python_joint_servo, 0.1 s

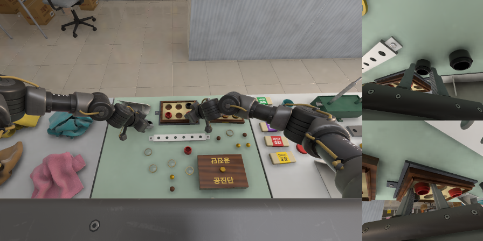R joints 52 21 -81 83 -35 -37 80, 589 -46 32, 46 36 -82, -62 78 -1, 39. L joints 72 34 -118 96 -22 -23 93, 536 161 25, 35 -35 -87, 71 71 0, 34. Torso joints 840. Base. Head 0 58. Camera 119 0 721, 53 0 -85, 0 -100 0
right.servo_j([0.908, 0.370, -1.415, 1.445, -0.606, -0.639, 1.405])
right.gripper.move(0.039)
left.servo_j([1.254, 0.591, -2.053, 1.674, -0.379, -0.409, 1.623])
left.gripper.move(0.034)
torso.move(0.840)
base.move(0.000, 0.000, 0.000)
head.move(-0.001, 1.012)

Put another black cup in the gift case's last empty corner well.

right.servo_j([0.916, 0.387, -1.400, 1.500, -0.648, -0.661, 1.436])
left.servo_j([1.286, 0.601, -2.037, 1.713, -0.424, -0.418, 1.654])
left.gripper.move(0.032)
